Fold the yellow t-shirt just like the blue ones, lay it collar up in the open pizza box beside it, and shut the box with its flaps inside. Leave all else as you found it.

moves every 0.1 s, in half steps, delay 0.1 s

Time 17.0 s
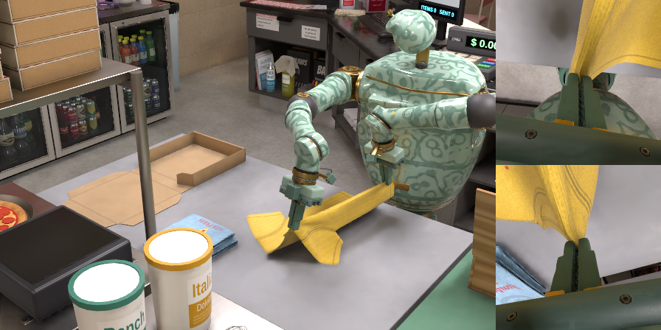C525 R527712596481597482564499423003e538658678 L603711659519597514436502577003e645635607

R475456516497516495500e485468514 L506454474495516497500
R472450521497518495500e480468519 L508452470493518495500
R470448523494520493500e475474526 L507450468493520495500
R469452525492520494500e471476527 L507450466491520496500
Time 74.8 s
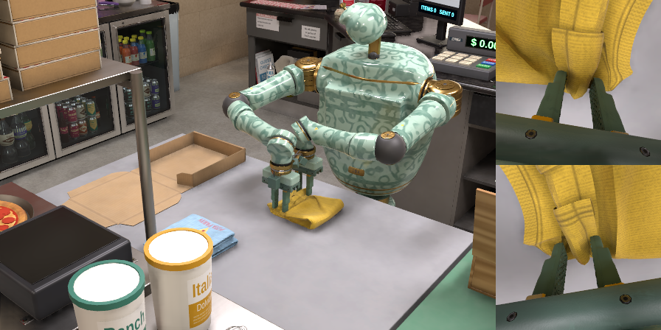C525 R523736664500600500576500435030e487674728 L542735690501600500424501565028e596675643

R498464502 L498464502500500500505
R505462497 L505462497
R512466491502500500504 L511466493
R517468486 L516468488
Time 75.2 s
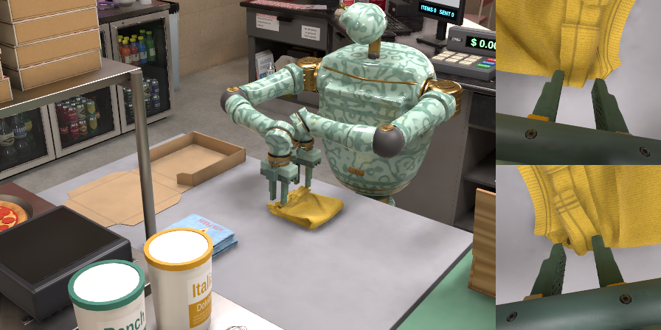C525 R522728664500600500576500435035e487669727 L542728690500600499424501565033e596669642

R519470483500500500503 L519472483500500502505
R521474483 L521474483
R523476483 L523476483
R521478483 L521478483
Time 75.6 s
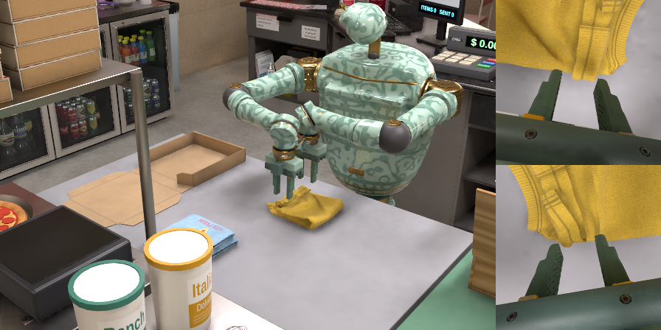C525 R526723660500600500576500435038e490665722 L546722687499600500424500565038e600665638

R517482486 L519482485
R514488491 L512488489
R509492494500500500503 L507492496500500498503
L504496499
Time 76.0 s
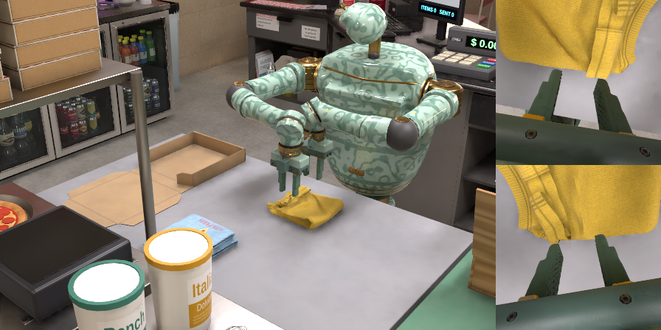C525 R530719658500600500576500435038e492663719 L549719684499600500424500565039e603663636

hold
hold
hold
hold
R501502504505500505504 L498502502506500507504e511522493
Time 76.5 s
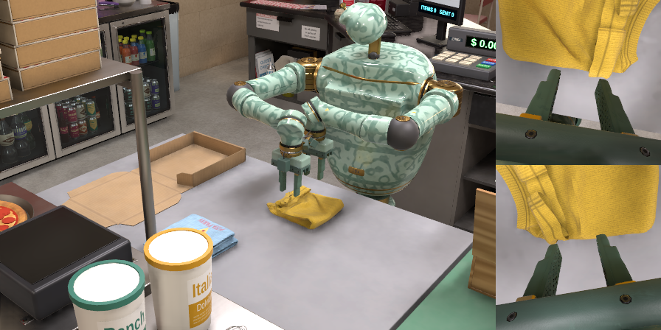C525 R530719657500600500576500435041e492663719 L550718684500600500424500565041e603662636

R502504508513500511513 L495506505509500514513
R503508512518500518500 L493512506515500521500
R502512516524500523509 L490514508518500527509
R498516519526500523500 L488518511519500529500
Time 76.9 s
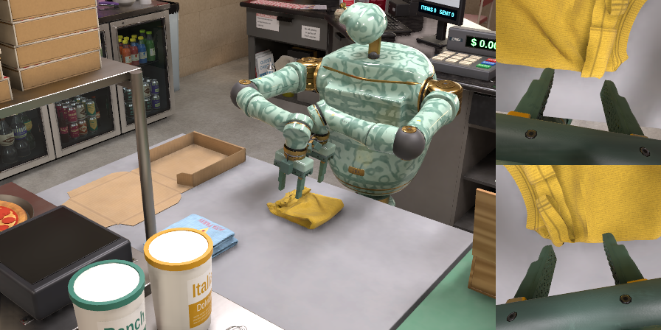C525 R530721660488598513575517436063e498659713 L548721685486599510425483564063e610672632

R498516517526500523505 L487520513519500529505
R496518517521500520500 L485522514516500525500e539574500
R496518517516500517500 L487522513513500520500
R491520516510500510500 L486524511509500514500
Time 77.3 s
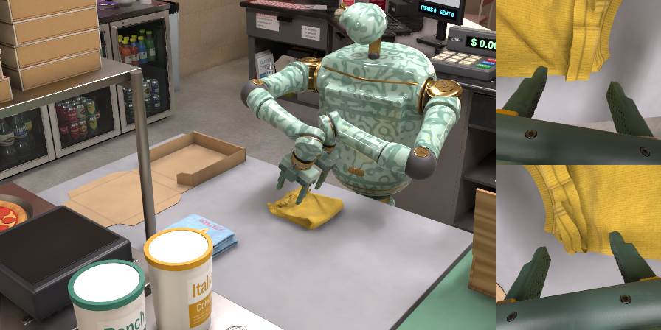C525 R529725663474592528571538441068e505658707 L544725687469593521430462561068e618687632

R491520514508500506500 L489522513506500509500
R490522510 L490522510
R492522510502500502503 L490522510500500502503
R490520510500500500500 L488522511
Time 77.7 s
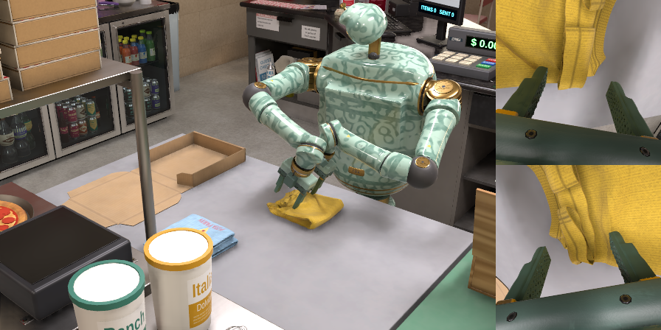C525 R527730666471590532570543442069e505660707 L542730690465590524432458560071e618692634

R489518513 L489518513
R483510516 L485510516
R481502517 L481502517
R483492514 L483492516
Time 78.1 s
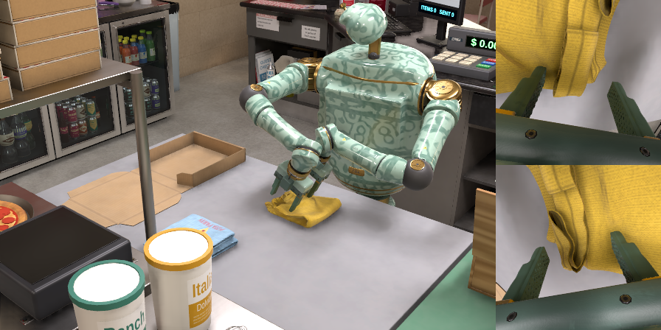C525 R524733669471591531570542442071e501662710 L539732693465590524432458560071e615694636

R487484513 L487484513
R489478513 L488478511
R489478513 L488478511
R487482513 L487482513500500498500
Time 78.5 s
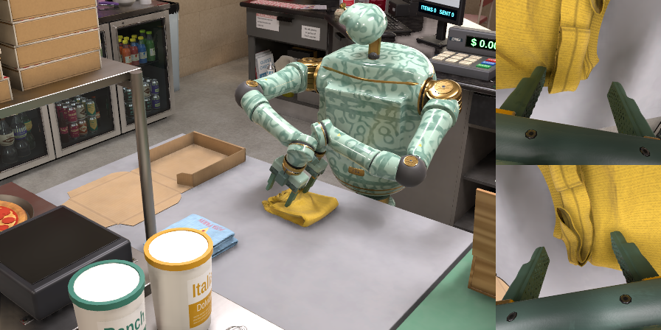C525 R521729671471591531570542442071e498659712 L536729695465590524432458560071e611691638

R487488513500500498500 L485488514498500498500
R488494511 L486494511498500498500
R492498508498500498500 L492496508
hold
